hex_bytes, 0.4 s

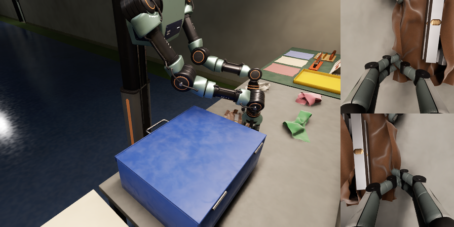R 405 618 813, 19 93 33, 93 -7 -36, 0, tips 0 3 143, 12 -4 145, -12 -2 144. L 448 618 947, -4 95 -30, -94 7 34, 0, tips 0 4 146, 12 -4 147, -12 -6 147. Base. Camera 1458, 0 54 84, 100 0 0

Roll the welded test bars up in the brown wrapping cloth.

80F8537EA800800800FFF8008008008008008008008008008047A97E4800800800FFF8008358388007CE81B8007D3820800800800
